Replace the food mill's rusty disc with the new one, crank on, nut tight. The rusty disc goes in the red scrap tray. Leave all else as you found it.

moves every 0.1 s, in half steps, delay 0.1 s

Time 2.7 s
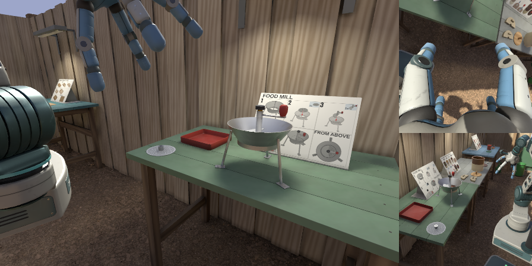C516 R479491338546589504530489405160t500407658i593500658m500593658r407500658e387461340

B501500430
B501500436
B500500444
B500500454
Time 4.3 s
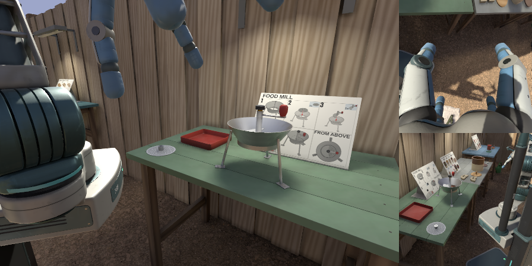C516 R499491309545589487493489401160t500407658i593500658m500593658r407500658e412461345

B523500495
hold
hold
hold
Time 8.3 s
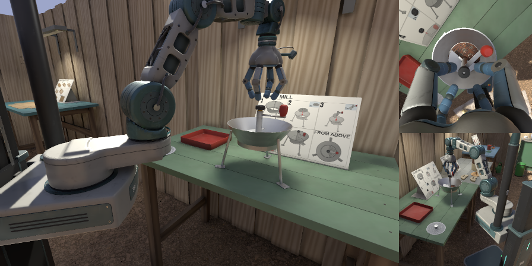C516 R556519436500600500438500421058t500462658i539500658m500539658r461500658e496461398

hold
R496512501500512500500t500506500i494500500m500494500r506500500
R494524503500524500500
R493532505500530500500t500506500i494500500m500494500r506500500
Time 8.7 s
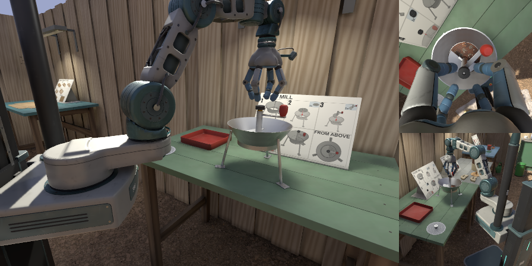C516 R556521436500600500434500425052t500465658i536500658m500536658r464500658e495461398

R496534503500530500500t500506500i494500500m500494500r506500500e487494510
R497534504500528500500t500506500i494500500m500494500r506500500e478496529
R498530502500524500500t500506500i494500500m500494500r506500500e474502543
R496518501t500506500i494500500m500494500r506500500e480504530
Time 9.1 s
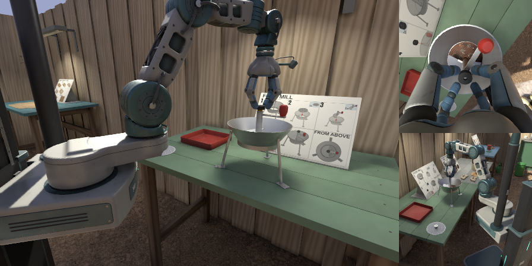C516 R555528437499600500419500441037t500472658i529500658m500529658r471500658e493460401

R498506498500500498500t500506500i494500500m500494500r506500500e491502511
R501500496500492498500t500501500i499500500m500494500r506500500
R500500500500492500500t500502499i498500499m500499499r501500499
R500500500498492500500t500512495i485500493m500486493r515500493
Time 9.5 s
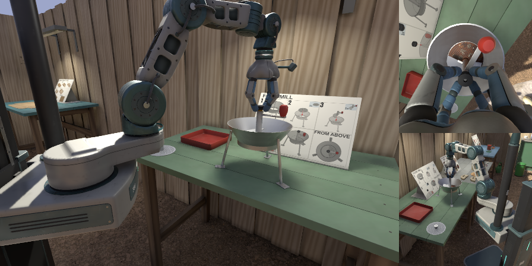C516 R555529437500600500419500441030t500475659i526500658m500524658r476500658e490461404

R500500500500486500500t500521490i471500485m500473485r527500485
R498498500500450500500t500526485i464500477m500464477r536500476
R498498500500410500500t500523487i468500480m500468480r532500480
R500498500500392500500t500519490i473500485m500473485r527500485
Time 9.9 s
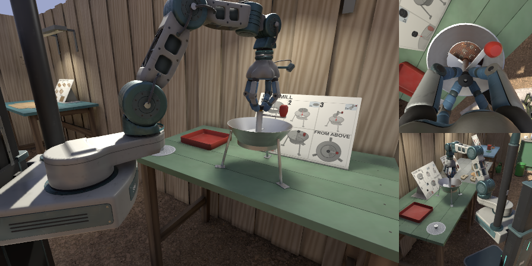C516 R555529437500600500438500422026t500477657i523500657m500523657r478500657e491461404

R498498498500388500500t500521489i470500482m500470482r530500482
R498498498500388500500t500523487i467500479m500467479r533500479
R500498500500388500500t500525486i465500478m500465478r534500478
R500498500500388500500
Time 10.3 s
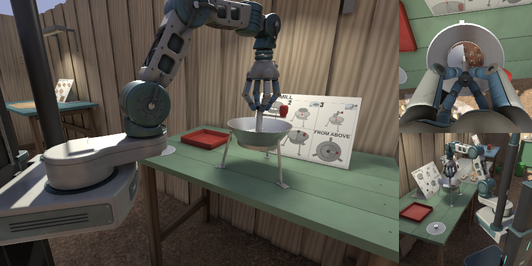C516 R555529437500600500515500401026t500477657i523500657m500523657r478500657e492460402

R500498500500388500500
R500498500500388502500m500465477
R500498500500388502500
R498498500500388500500
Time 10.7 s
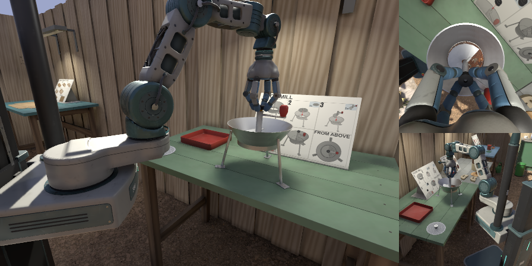C516 R555529437500600500583500445026t500478657i523500657m500523657r478500657e493460399

R498498500502388500500
R498498500500390502500
R498498500500388502500
R498498500500388500500
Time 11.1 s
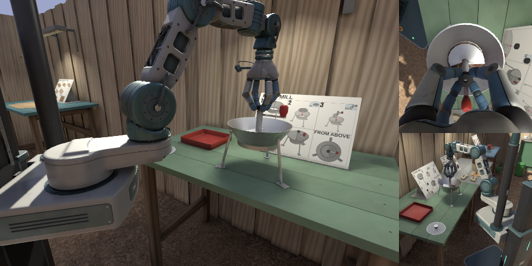C516 R555529437500600500597500524026t500478657i523500657m500523657r478500657e495461397

R498498500500388500500
R498498500500388500500
R498498500500388500500
R498498500500390500500
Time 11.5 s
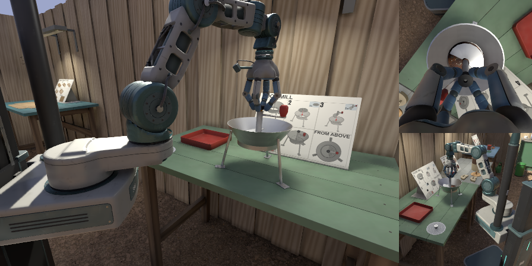C516 R555529437500600500548500588026t500478657i523500657m500523657r478500657e496461394

R498498500500390500500
R498498500500388500500
R498500500498388500500
R498500500498388500500
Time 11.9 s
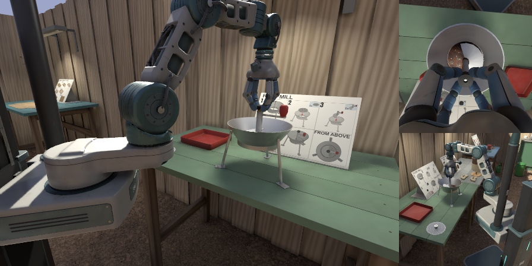C516 R555529437500600500468500595026t500478657i523500657m500523657r478500657e498462392

R498498500500388500500
R498500500500388500500
R498500500500388500500
R498500500500390500500
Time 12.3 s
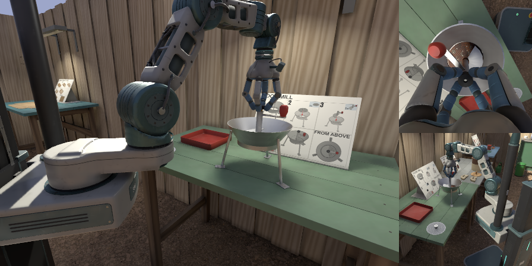C516 R555529437500600500408500540026t500477657i523500657m500522657r478500657e499463391

R498500498500390500500
R498500498500388500500
R500500500500394500500e514518486
R500498500500422500500e527548475
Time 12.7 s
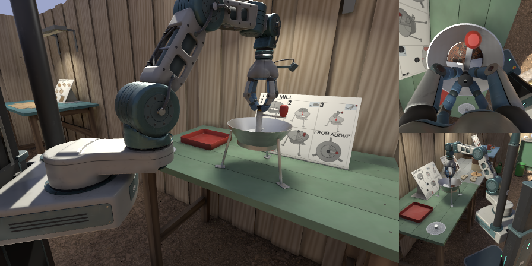C516 R555529437500600500408500460026t500477657i523500657m500522657r478500657e500464390

R498500500500452500500e525554477
R498500498500466500500
R498500498500470500500
R498500498500470500500t500522488i469500481m500468480r532500480
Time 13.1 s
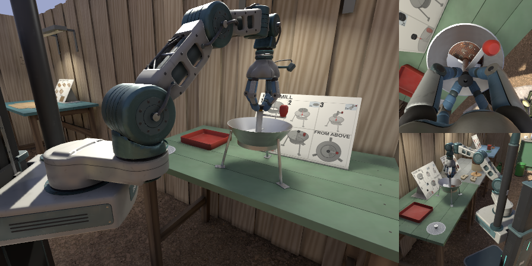C516 R555529437500600500429500429026t500478657i523500657m500522657r478500657e505474386

R498500498500470500500t500520490i472500484m500471483r528500483
R498500498502470500500t500523487i468500480m500467479r533500479
R498500498502480500500t500524486i465500478m500465477r535500477
hold
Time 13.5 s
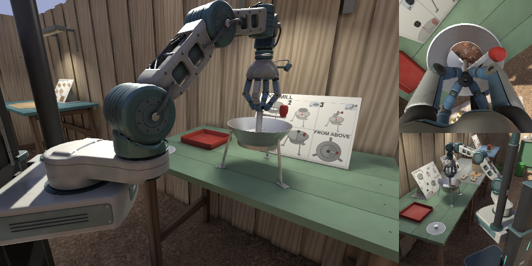C516 R555529437500600500446500416026t500477657i523500657m500522657r478500657e506474385

hold
R500498500500502500500t500522488i469500481m500468480r532500480
R500496500500508500500t500510496i485500493m500485493r515500493
R500496500500520500500t500499500i501500500m500501500r499500500
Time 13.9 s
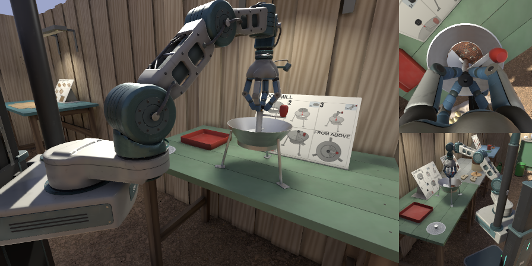C516 R555529437500600500447500415026t500477657i523500657m500523657r478500657e507473385

R500496500500538500500t500497500i503500500m500503500r497500500e504494503
R500498500500566500500t500496500i504500500m500504500r496500500
R500500502500594500500t500495500i505500500m500505500r495500500
R498500500500606500500m500505500r495500500
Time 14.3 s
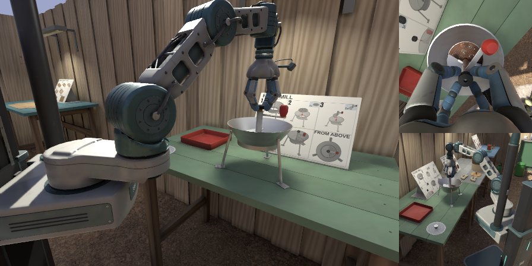C516 R555529437500600500419500441034t500473657i527500657m500527657r474500657e507473386

R500500500500608500500m500503500r497500500
R500500500500608500500i501500500
R500498502500608500500
R500496502500608500500e488480513
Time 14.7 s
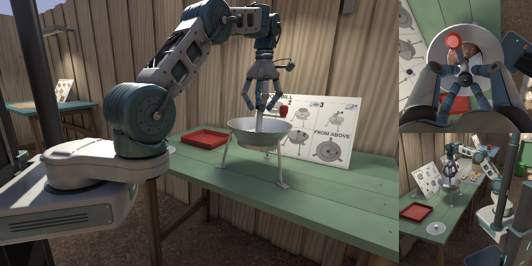C516 R555529437500600500402500518041t500470658i530500658m500530657r470500657e504472386

R500498500500608500500
R500500500500608500500e493484507
R500500500500608500500
R500500500500608500500
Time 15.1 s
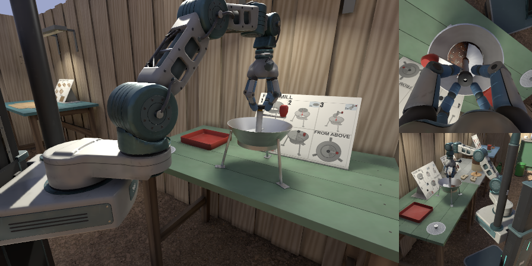C516 R555529437500600500445500583041t500470658i530500658m500530657r470500657e502469387

R500500498500608500500
R500500498500608500500
R500500500500608500500
R500500500500610500500
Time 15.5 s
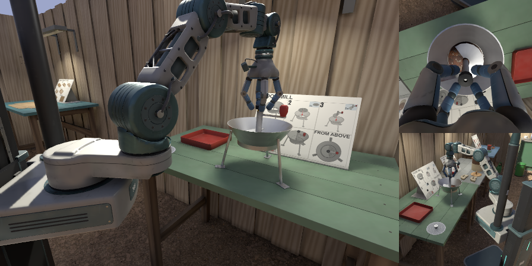C516 R555529437500600500522500598041t500470658i530500658m500530657r470500657e502468388

R500500500500610500500e502502498
R500500500502608500500
R500500500502608500500
R500500498500608500500e498498502
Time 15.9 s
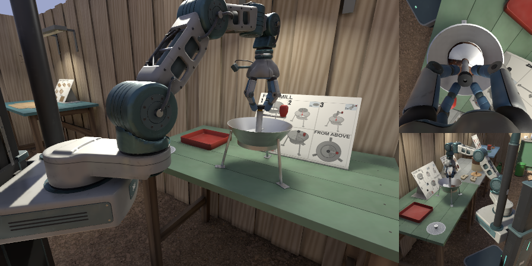C516 R555529437500600500580500560041t500470658i530500658m500530657r470500657e502469388

R500498500500608500500
R500498502500608500500e500498500
R500500498502608500500
R500500500502608500500
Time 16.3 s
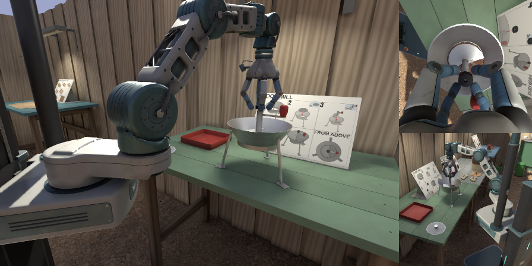C516 R555529437500600500596500473041t500470658i530500658m500530657r470500657e502469388

R500500500500608500500e498498502
R500500500500610500500
R500500502500610500500
R500498498500608500500
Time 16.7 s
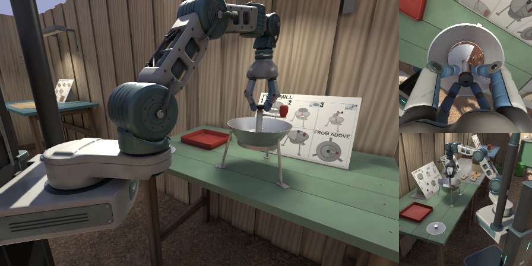C516 R555529437500600500547500412041t500470658i530500658m500530657r470500657e502469388

R500500498500608500500
R500500500502608500500
R500500500502608500500
R500502500500608500500
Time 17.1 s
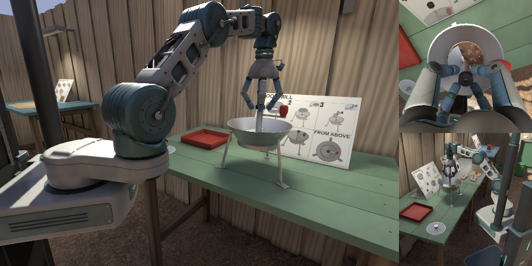C516 R555529437500600501469500405041t500470658i530500658m500530657r470500657e503473388

R499502504498608500500e493492537
R500502502498608500500e495490552
R498502498498600500500e497492556
R496502499496562499500
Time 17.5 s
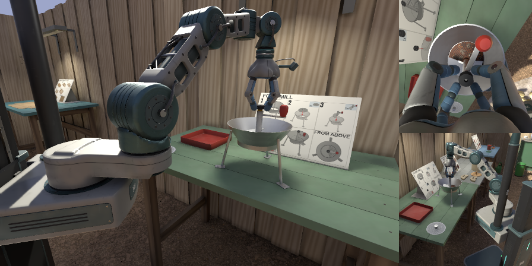C516 R555528437500600502410500457041t500470658i530500658m500530657r470500657e502473395

R496502499496522499500
hold
hold
R500500500500496500500t500505500i495500500m500495500r505500500
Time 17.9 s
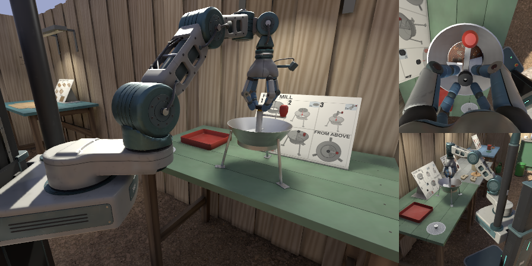C516 R555529437500600500403500474041t500470658i530500658m500530657r470500657e502473400

R500500500500492500500
R500500500500486500500t500505500i495500500m500495500r505500500
R500500500500472500500t500505500i495500500m500495500r505500500
R500500500500438500500t500501500i498500500m500495500r505500500
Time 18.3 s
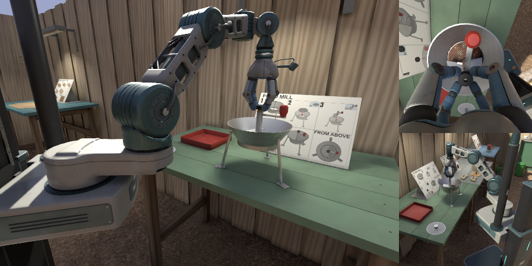C516 R555529437500600500406500466032t500475658i526500658m500525657r475500657e502473399

R500500500500406500500t500505497i492500496m500493497r507500497
R500500500500392500500t500514492i478500488m500480489r520500489
R500500500500390500500t500522488i467500480m500469481r531500481
R500498500502390500500t500523487i465500478m500466478r533500478
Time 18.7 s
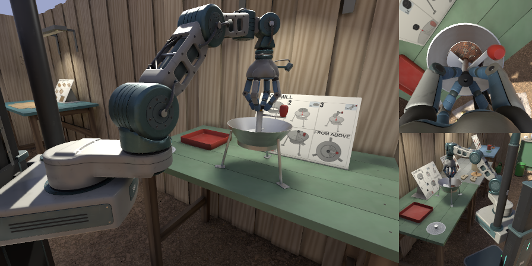C516 R555529437500600499448499414027t500477656i524500657m500523657r478500657e502472396

R500498500502390500500
R500498500502388500500t500522488
R502498500502388500500r532500479
R502498500500390500500
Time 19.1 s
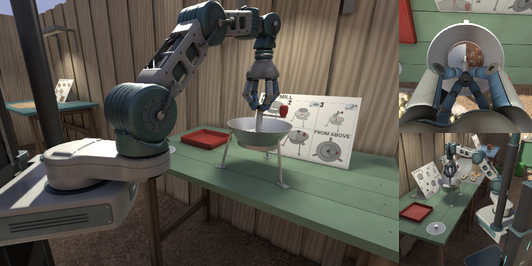C516 R555529437500600500528500404026t500477656i523500657m500523657r478500656e502472390

R502498502500390500500
R502496502500390502500
R502496502500388502500e504494497
R500498502500390500500
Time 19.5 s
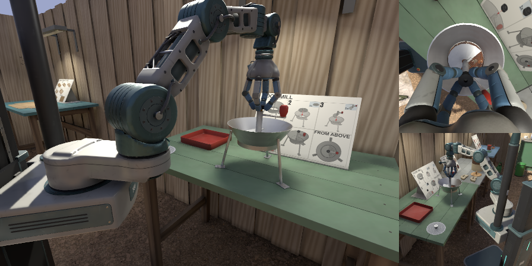C516 R555529437500600500590500456026t500477656i523500657m500522657r478500656e503470387

R500498502502390500500e501496494
R500498502500388500500e500498502
R500498502500388500500e499492504
R500498502500390500500
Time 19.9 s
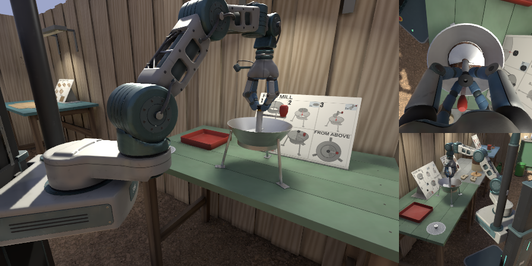C516 R555529437500600500593500536026t500477656i523500657m500522657r478500656e503470387

R498498502500390500500e500504498
R498498502500388500500
R498498502500388500500
R498498502500390500500
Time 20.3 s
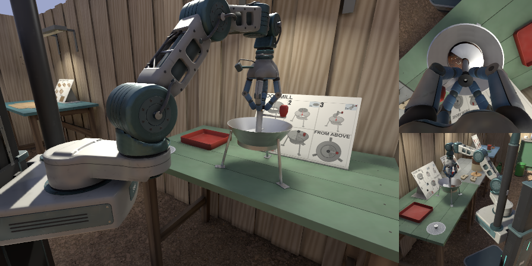C516 R555529437500600500536500593026t500477656i523500657m500522657r478500656e504470387

R498498502500390500500
R498498500500388500500
R498498500500388500500
R498498500500390500500
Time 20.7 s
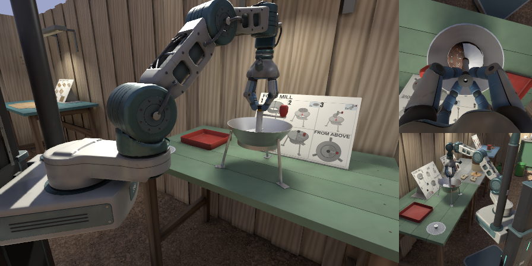C516 R555529437500600500455500589026t500477656i523500657m500522657r478500656e507472386

R498498500500390500500
R498498500500390500500
R498498500500390500500
R500500500500390500500
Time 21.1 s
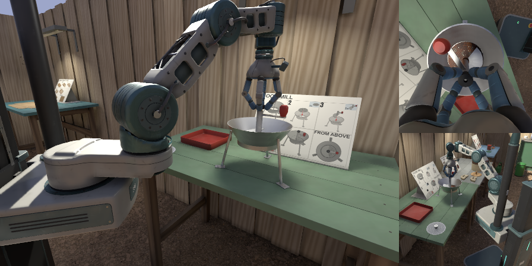C516 R555529437500600500404500528026t500477656i523500657m500522657r478500656e510473387

R500500500500388500500
R500498500500388500500
R500500500500398500500
R500500500500436500500
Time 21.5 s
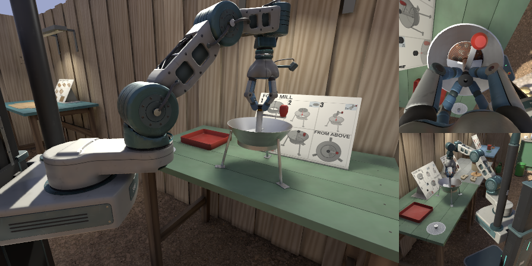C516 R555529437500600500414500448026t500477656i523500657m500522657r478500656e511473390

R500500500500476500500
Rt500519491i468500481m501469481r530500482
Rt500514493i475500486m501476486r523500487
Rt500511495i481500490m500481490r518500491
R500498500500504500500t500504498i493500497m500493497r506500497
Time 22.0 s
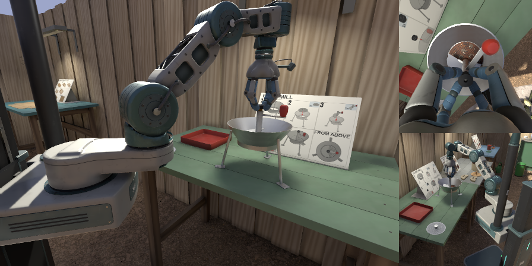C516 R555529437500600500426500433026t500477656i523500657m500523657r478500656e512473392

R500498500500508500500t500499500i501500500m500501500r499500500
R500498500500520500500t500497500i503500500m500503500r497500500
R500498500500536500500t500497500i503500500m500503500r497500500
R500500500500568500500
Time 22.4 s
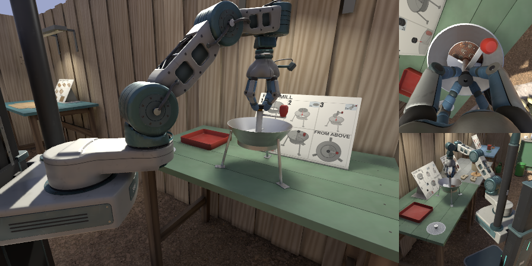C516 R555529437500600500423500436030t500475657i525500657m500524657r476500657e512472391

R500500500500596500500
R500500500500608500500
R500500500500610500500t500499500i502500500m500502500r498500500e488500480
R500500500500610500500t500498500m500503500r497500500
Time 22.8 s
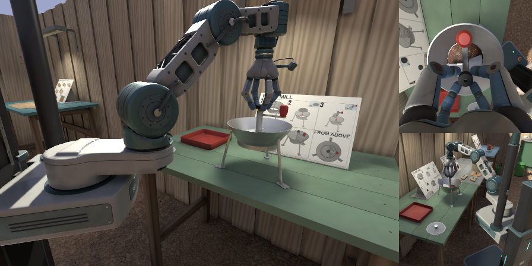C516 R555529437500600500401500487035t500473657i527500657m500527657r474500657e511472389

R500498498500610498500
R500498500500610498500t500498501
R500500500500610500500r499500501
R500500500500610500500i501500500
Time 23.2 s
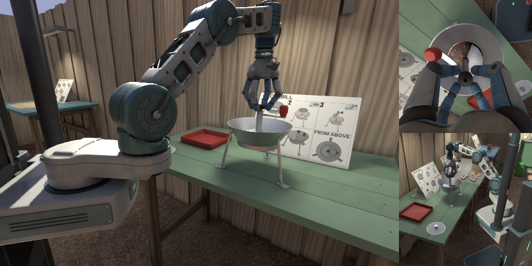C516 R555529437500600500423500564039t500471657i529500657m500529657r471500657e508472386

R500500500500610500500
R500498500500608500500
R500498500500608500500
R500498502500610498500e494510499
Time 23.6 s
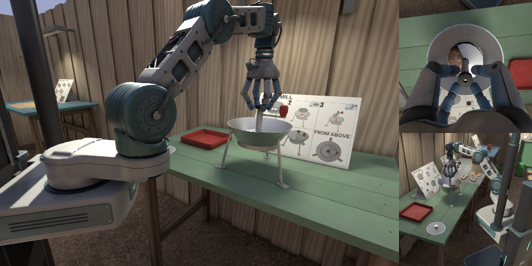C516 R555529437499600500505500600041t500470658i530500657m500530657r470500658e505471386

R500498500500610498500
R500500498500610500500
R500500502500610500500e489478511
R500500502500610500500
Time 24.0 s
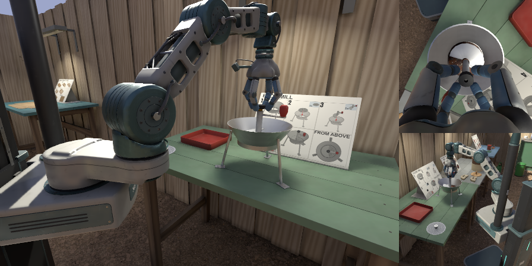C516 R555528436500600500577500564041t500470658i530500657m500530657r470500658e503472387

R500500498500610500500e494486503
R500500498500610500500
R500500502500610500500e496492501
R498500500500610500500
